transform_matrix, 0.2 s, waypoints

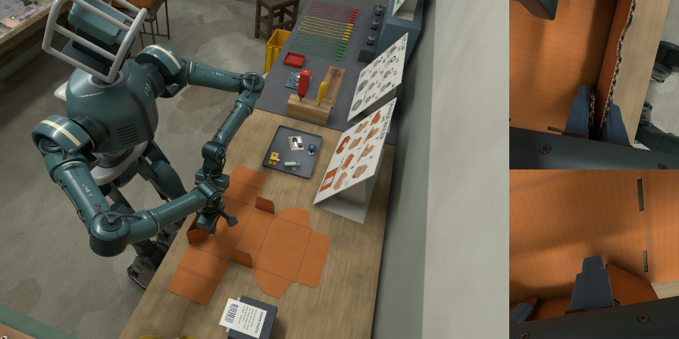R 433 -83 36, 0 1 -100, 14 -99 -1, 0. L 367 11 34, 10 -29 -95, -99 -14 -6, 11. Base. Camera 804 -584 1100, -27 58 -77, 88 47 5
right matrix: 0.990 0.138 0.002 0.433 0.138 -0.990 0.012 -0.083 0.004 -0.012 -1.000 0.036; gripper: 0.000
left matrix: 0.118 -0.988 0.096 0.367 -0.947 -0.141 -0.288 0.011 0.298 -0.056 -0.953 0.034; gripper: 0.011
base: 0.000 0.000 0.000

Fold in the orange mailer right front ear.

right matrix: 0.990 0.138 0.002 0.440 0.138 -0.990 0.012 -0.081 0.004 -0.012 -1.000 0.028; gripper: 0.040
left matrix: 0.120 -0.989 0.090 0.366 -0.949 -0.141 -0.283 0.012 0.292 -0.051 -0.955 0.031; gripper: 0.007
